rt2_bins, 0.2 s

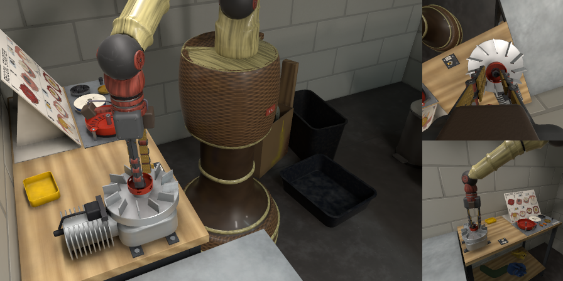R 281 -700 152, 1 2 -100, 69 -73 -1, 36. Base. Camera 830 -1110 718, -52 63 -58, 77 64 0

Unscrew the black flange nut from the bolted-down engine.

0 127 125 128 126 128 211 191 128 128 128
